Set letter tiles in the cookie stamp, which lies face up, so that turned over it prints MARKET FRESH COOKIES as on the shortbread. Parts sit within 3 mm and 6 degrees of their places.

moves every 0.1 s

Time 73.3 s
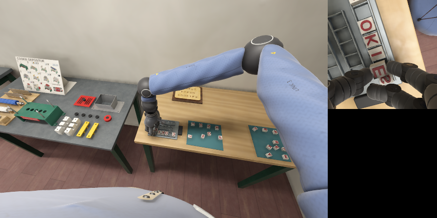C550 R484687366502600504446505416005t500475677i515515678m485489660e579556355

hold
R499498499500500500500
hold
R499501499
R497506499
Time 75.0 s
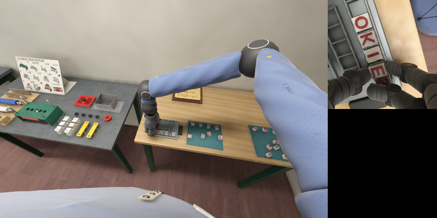C550 R484690366502600504447505416007t500472677i515513676m485489660e578559355

hold
Rt500497500
Rt500495501i500502500
Rt500495501
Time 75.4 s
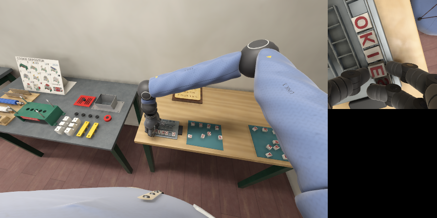C550 R484690366502600504446505416010t500469676i515514676m485489660e578559355

Rt500495501i500502500
Rt500496501i500503500
Rt500498501
Rt500501501i500503501
Rt500502501
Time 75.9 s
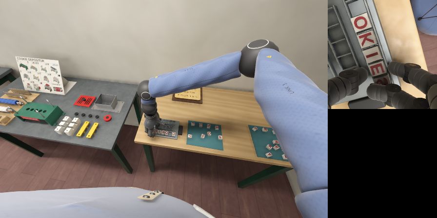C550 R484690366502600505446505416015t500467677i515518676m485489660e578559355

Rt500503500
Rt500504500i500501500
Rt500504499
hold
Rt500501499
